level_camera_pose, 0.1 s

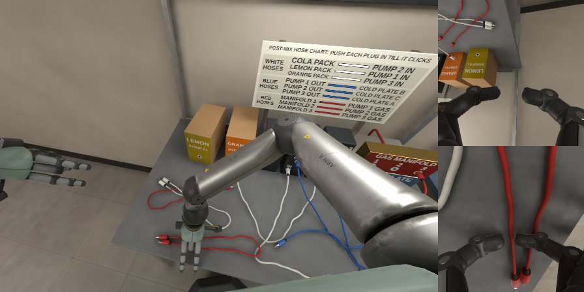R -102 735 193, -16 99 -5, 1 -5 -100, 12, tips 0 -17 128, 23 100 130, 0 12 128, -23 102 130. L -437 407 307, 32 74 59, -88 1 47, 26, tips 0 23 129, 23 -102 129, 0 -21 130, -23 -103 129. Base. Camera 737, 0 74 67, 100 0 0
R474684298484599495501495400012t500500500i500500500m500500500r500500500 L391602327532574559412501547026t500500500i500500500m500500500r500500500 B500500500

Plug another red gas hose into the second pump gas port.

R474685298484599495501495400017t500499501i500502499m500504503r500501499 Lr500501500
